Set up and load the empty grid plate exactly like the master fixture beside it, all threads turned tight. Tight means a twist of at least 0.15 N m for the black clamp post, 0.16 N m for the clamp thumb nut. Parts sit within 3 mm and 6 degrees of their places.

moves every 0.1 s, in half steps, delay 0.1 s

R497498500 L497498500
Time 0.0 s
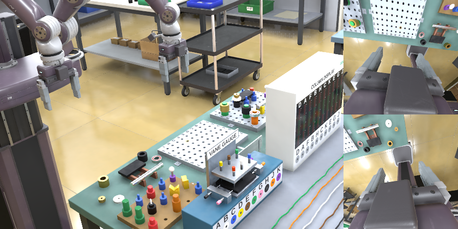C527 R404631550501600500429500430094e354526562 L490644617501600500429501429094e441538626

B501503500
B503509501
B506518502
B509527502
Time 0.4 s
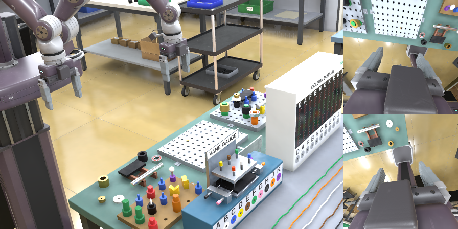C527 R407631551501600500429501429094e358526564 L493643619501600500429501429094e445538629

B512535503
B514543504
B516549504
B518554504
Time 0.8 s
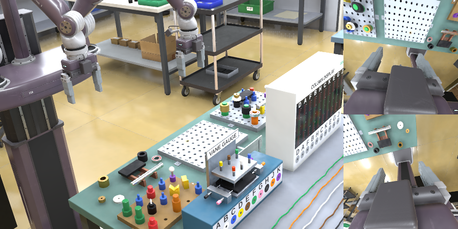C527 R426631561501600500430500429094e376526573 L511644630501600500430501428094e463538638

B519557505
B520559505
B520560505
B520560505
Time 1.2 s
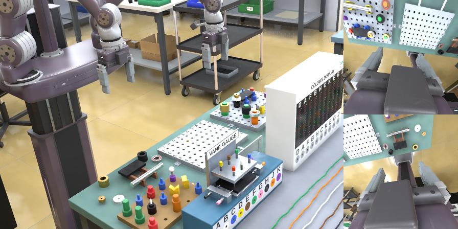C527 R452631575500600500431500428094e402526586 L536644645501600500431500427094e487538653

B519559505
B518556504
B517551504
B516546504
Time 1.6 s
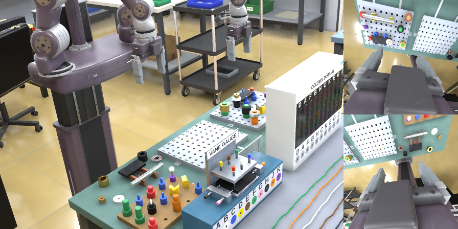C527 R476631589500600500432500427094e426526598 L560644660501600500432500426094e510538667

B513539504
B510531503
B508523502
B505514501
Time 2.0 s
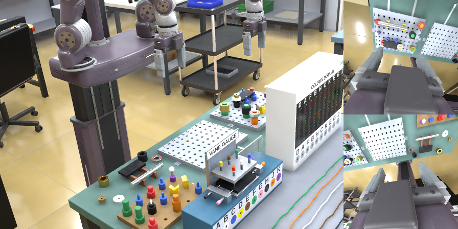C527 R490631597500600500433500426094e439526606 L573644669500600500433500426094e523538675

hold
hold
hold
hold
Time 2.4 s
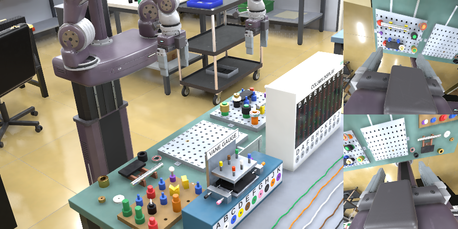C527 R490631597501600500433500426094e441526607 L573644669501600500433501426094e524538676

hold
hold
hold
hold
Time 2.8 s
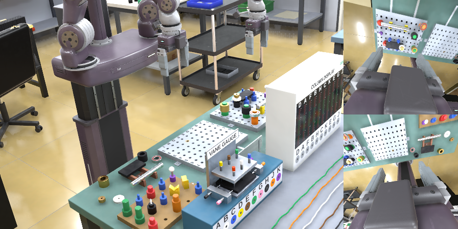C527 R491631597500600500433500426094e441526607 L574644670500600500433500426094e525538676

hold
hold
R497500500
R499508502e502510501 L499508502e502510501
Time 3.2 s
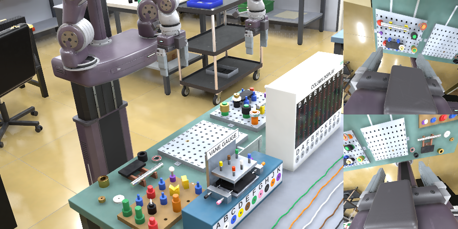C527 R491631597501600500433500426094e441526607 L574644669501600500433500426094e525538676

R497522500e500524500 L499522502e500526500
R497536500e500538500 L497536500e500538500
R496548499e504544498 L497546498e503544500
R496548499e506544499 L497548498e504546498
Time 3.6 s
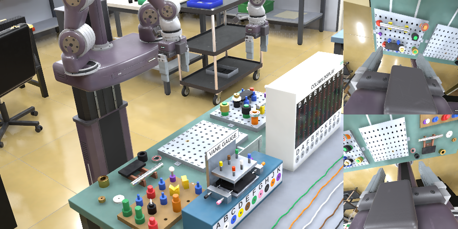C527 R491639597500600500433500426094e442533607 L574652669501600500433500426094e525546676

R497542498e503542500 L496540499e503542500
R497538500e500540500 L497536500e500538500
R497536500e500540500 L497536500e500540500
R497536500e500540500 L497536500e500540500
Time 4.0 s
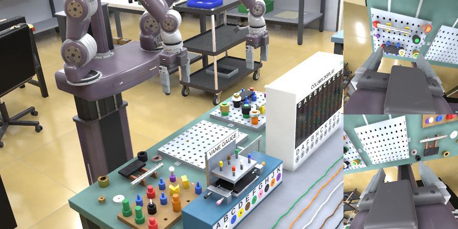C527 R491649597501600500433500426094e442542606 L574662669501600500433500426094e525555676

R496528499e494536501 L496526499e494536501
Re494520501 L496510499e494520501
R496500499
L497498500
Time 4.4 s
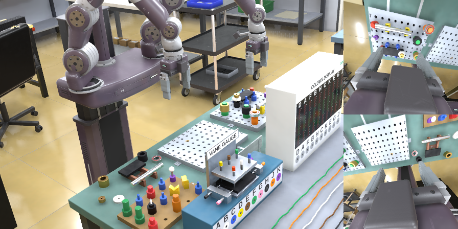C527 R491652597501600500433500426094e441547607 L574665669501600500433500426094e524560676

hold
hold
R493506483500500500460
R487512463500500500460
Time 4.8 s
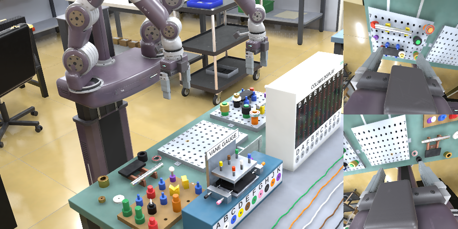C527 R491653596500600500433500426085e441547606 L574666669501600500433500426094e525560676

R479518440500500500460
R473524421500500500486
R471528410
R470530405
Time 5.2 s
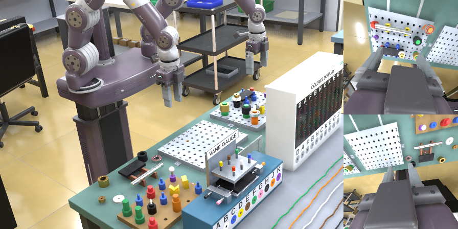C527 R486658579500600501433501426041e442549598 L574666669501600500433500426094e525560676

R468532403
R467532402
R467530402
R469530402
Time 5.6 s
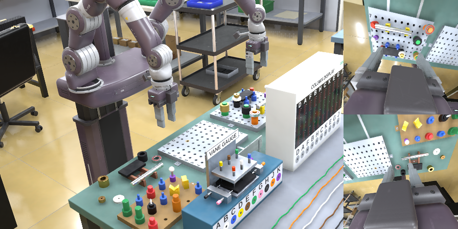C527 R479666558500600501433501426041e443555585 L574666669501600500433500426094e525560676

R469532402
R469534402
R468536403
R468540403
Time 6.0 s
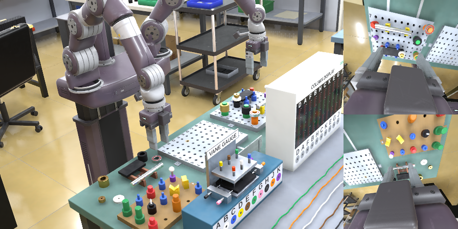C527 R473674536500600501433500426041e443563570 L574666669501600500433500426094e524560676

R470546407
R472550411
R478556425
R481558440
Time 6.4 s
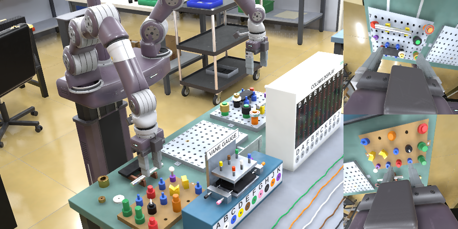C527 R467685517500600501433500426041e442576557 L574665669501600500433500426094e524560676

R488546465
R494534484
R498516496498500499500
hold
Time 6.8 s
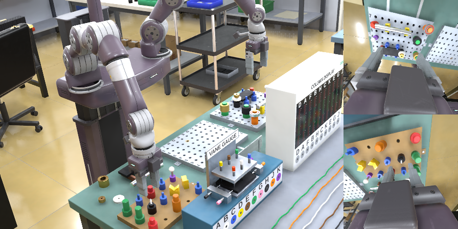C527 R465693512500600500433500426041e442583552 L574665669501600500433500426094e524560676

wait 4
R497498500
hold
hold
hold
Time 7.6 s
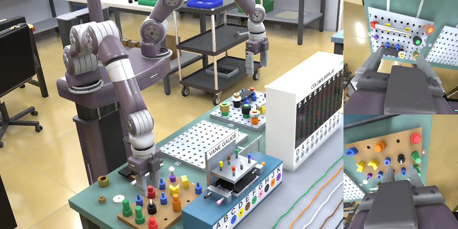C527 R465693512500600500433500426041e442583552 L574666669501600500433500426094e524560676

R497512500
R498526499
R498542499
R498552499
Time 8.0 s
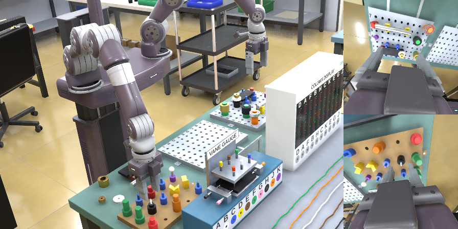C527 R465699512500600500433500426041e443588550 L574665669501600500433500426094e524560676

R497554500
R497548500
R499534502
R499522502
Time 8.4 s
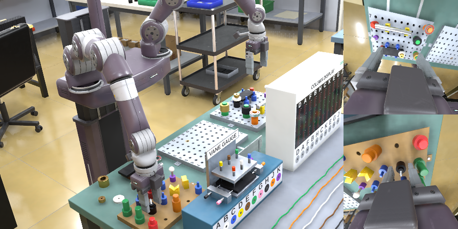C527 R465710512500600500433500426041e444596548 L574666669501600500433500426094e524560676

R499510502
hold
hold
R497498500500500500460
hold
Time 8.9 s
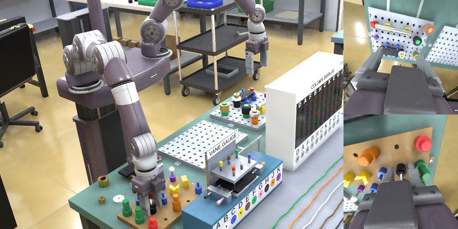C527 R465711512500600500433500426041e444597548 L574666669501600500433500426094e524560676

R499498502
hold
hold
hold
R499482502
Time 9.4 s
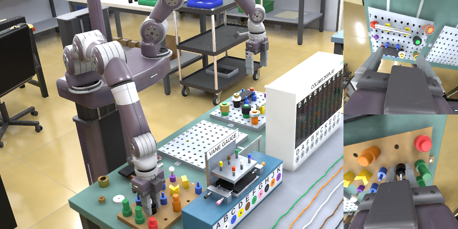C527 R465711512500600500433500426027e444597548 L574666669501600500433500426094e524560676

R498466503
R500452510
R505440523
R512436548
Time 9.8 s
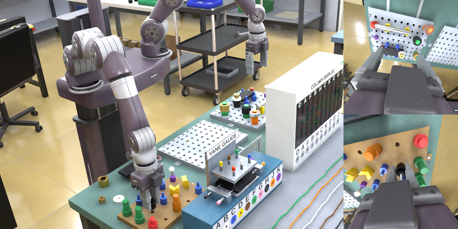C527 R466703513500600500433500426027e444588551 L574665669501600500433501426094e524560676

R519444570
R524454586
R525468592
R526478597
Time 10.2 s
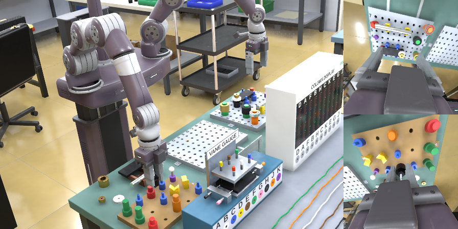C527 R470692529500600499433499426027e447576562 L574666669501600500433500426094e524560676

R527484600
R527490600
R526494597
R528496599500500500500
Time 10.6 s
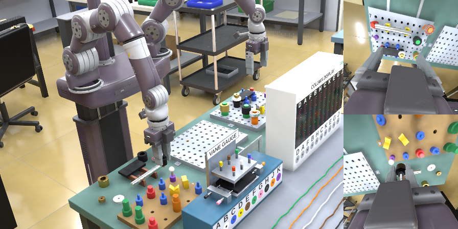C527 R477690551500600499433500426027e453570575 L574666669501600500433500426094e524560676

R525498599
R527498600
R528500599
R525502599
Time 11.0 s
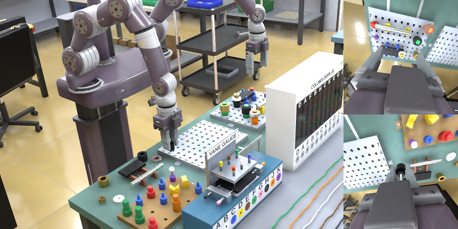C527 R484689573500600499433499426027e459568588 L574666669501600500433500426094e524560676

R526504597
R526508597501500498500
R526514597
R526524595
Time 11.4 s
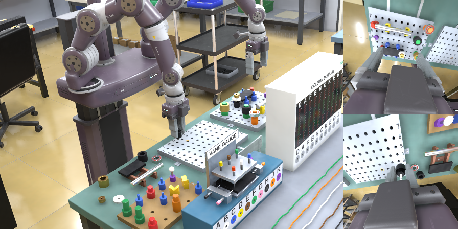C527 R490691594500600499433499426027e464569603 L574666669501600500433500426094e524560676

R525534589
R519546570
R513554551
R505548528
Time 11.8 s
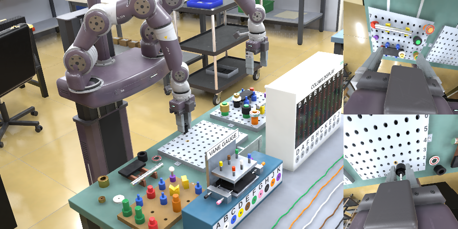C527 R495700612500600499433499426027e471578613 L574666669501600500433500426094e524560676

R500534510
R498516503
hold
hold
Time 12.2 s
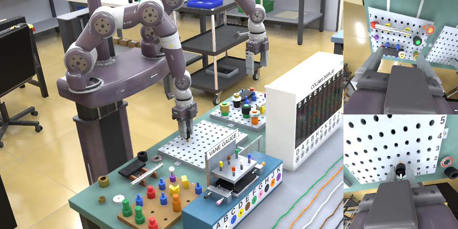C527 R496706614500600500433500426027e473583614 L574666669501600500433500426094e524560676

hold
R500502500
R500508500
R500508500
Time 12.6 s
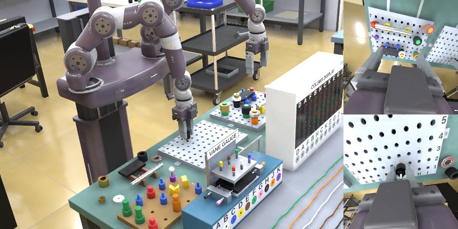C527 R496708614500600500433500426027e474584614 L574666669501600500433500426094e524560676

R497506500
R497506500
R497508500
R497498500
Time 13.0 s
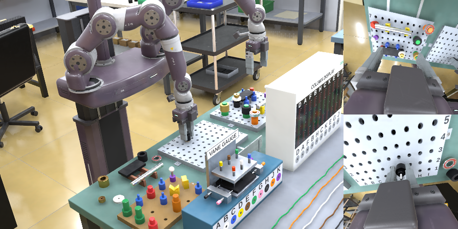C527 R496709614500600500433500426027e474585614 L574665669501600500433500426094e524560676

hold
hold
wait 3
R499498502
R499498502498528499500
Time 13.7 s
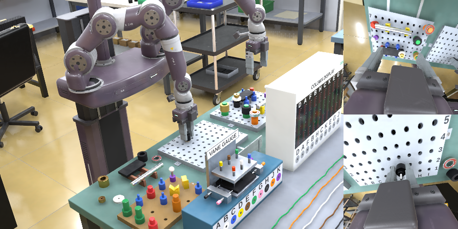C527 R496709614500600500433500426027e474585614 L574666669501600500433500426094e524560676

R499498502498566499500
R499500502498584499500
R499500502498590499500
R499498502498592499500
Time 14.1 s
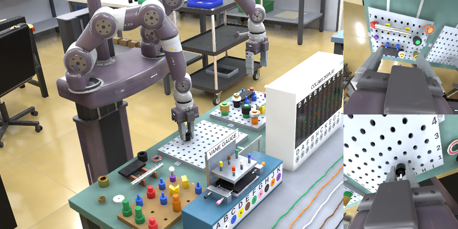C527 R496709614500600500406500466027e474585614 L574666669501600500433500426094e525560676

R499498502498592499500
R499500502498592499500
R499500502497594500500
R500498503497592500500
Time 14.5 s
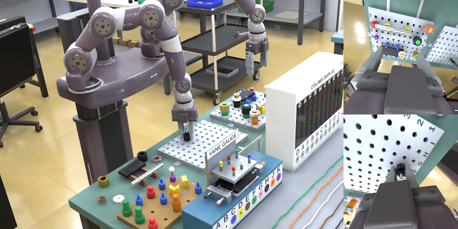C527 R496709614500600500406500535027e474585614 L574666669501600500433500426094e525560676

R500498503498592499500
R500500503498590499500
R500500503498590499500
R502500501498566499500
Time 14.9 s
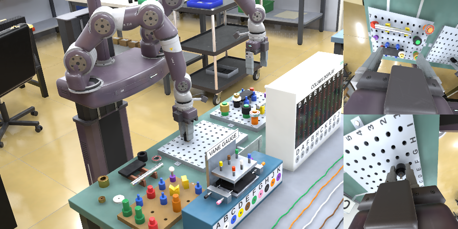C527 R496709614500600500451500587027e474585614 L574666669501600500433500426094e525560676

hold
hold
R497498500500500500500
hold
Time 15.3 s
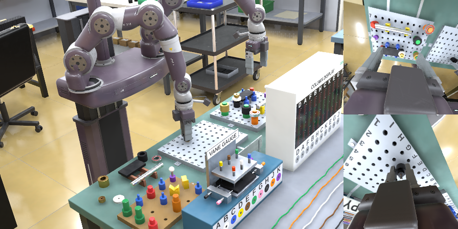C527 R496709614500600500469500595027e473585614 L574666669501600500433500426094e525560676

hold
hold
hold
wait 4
R497498500500500500510
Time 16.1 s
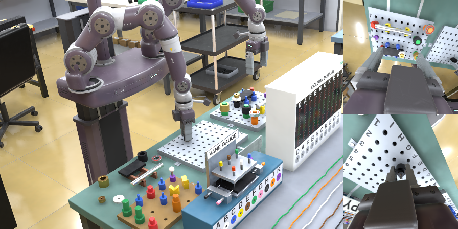C527 R496709614500600500469500595027e473585614 L574666669501600500433500426094e524560676

hold
hold
hold
R498500499500482500500
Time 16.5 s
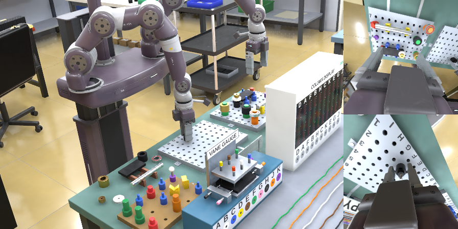C527 R496709614500600500469500595037e473585614 L574666669501600500433500426094e524560676

R498500499500438500500
R498500499500402500500
R498500499500390500500
R497498500501388498500
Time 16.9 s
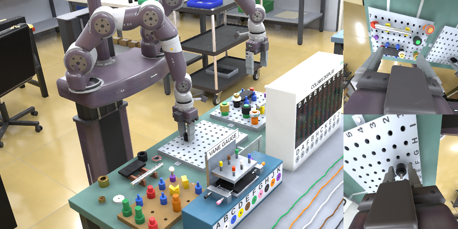C527 R496709614500600500419500558037e474586614 L574666669501600500433500426094e524560676

R497498500501386498500
R498498499500386500500
R497498500500386500500
R497498500502388501500
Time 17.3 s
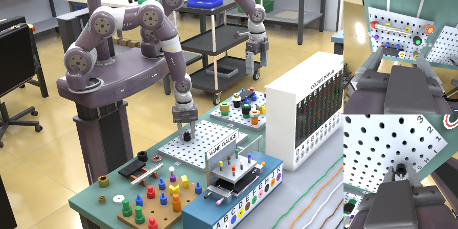C527 R496709614501600500404501474037e473585614 L574666669501600500433500426094e524560676

R497498500502388501500
R498500499501386498500
R498500499501386498500
R497498500500386500500
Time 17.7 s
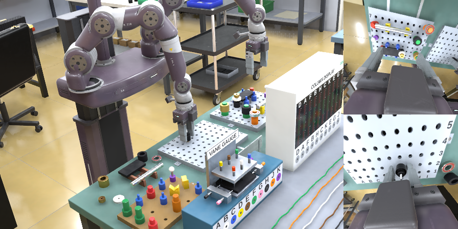C527 R496709614501600500458501409037e473585614 L574666669501600500433500426094e524560676

R497498500500388500500
R497498500500388500500
R497498500500386500500
R497498500500386500500
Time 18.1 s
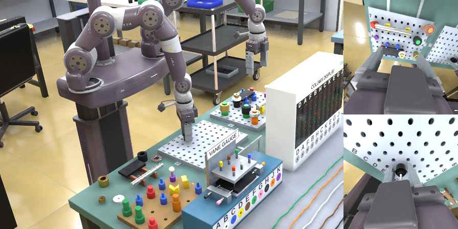C527 R496709614500600500543500410037e473585614 L574666669501600500433500426094e524560676

R496500499500388500500
R496500499500386500500
R498498499502388501500
R498498499502386501500
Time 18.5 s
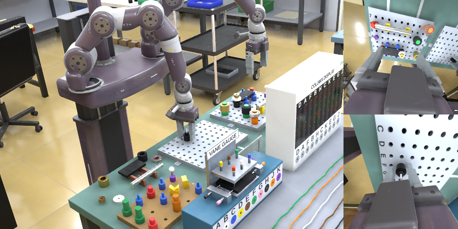C527 R496709614500600500597501475037e473586614 L574666669501600500433500426094e524560676

R497498500501386498500
R497498500501388498500
R497498500500388500500
R497498500500386500500
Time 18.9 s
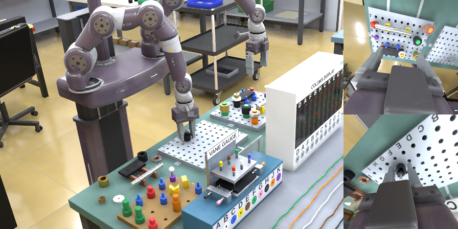C527 R496709614500600500581500558037e473586614 L574666669501600500433500426094e524560676

R497498500501386498500
R498498499501406498487
R497500498500450500500
R498500499500486500500
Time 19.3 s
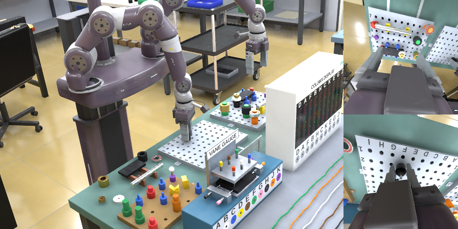C527 R496709614500600500529500596027e473586614 L574666669501600500433500426094e524560676

hold
R497500500500518500500
R497500500500564500500
R497500500500600500500
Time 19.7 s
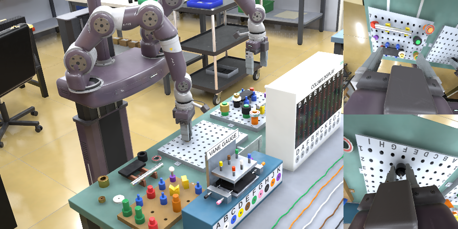C527 R496709614500600500548500588027e473586614 L574666669501600500433500426094e525560676

R497500500500614500500
R497500500499616502500
R497500500499612502500
R497500500499612502500
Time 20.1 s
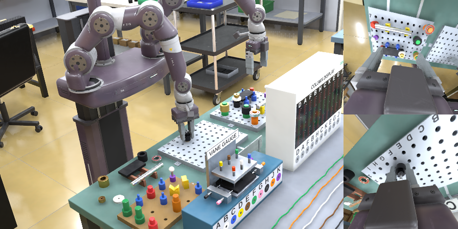C527 R496709614500600500598500520027e473586614 L574666669501600500433500426094e524560676

R497500500499614502500
R497500500499614502500
R497500500499614502500
R498500499499614502500
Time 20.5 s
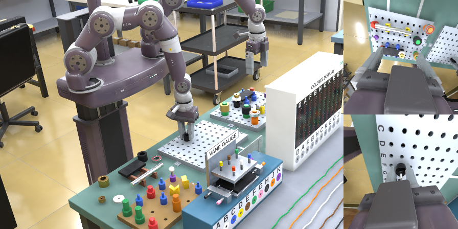C527 R496709614500600500578500437027e473586614 L574666669501600500433500426094e525560676

R498500499499614502500
R500500500500614500500
R500500500500614500500
R500500500500614500500
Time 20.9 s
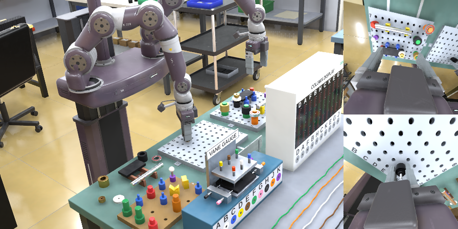C527 R496709614500600501502501400027e473586614 L574666669501600500433500426094e525560676

R498500499498614499500
R498500499497614500500
R498500499499614502500
R498500499500614500500
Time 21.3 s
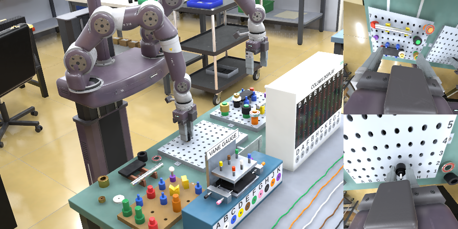C527 R496709614501600500424501435027e473586614 L574666669501600500433500426094e525560676

R498500499500612500500
R498500499499614502500
R498500499499614502500
R498500499497614500500
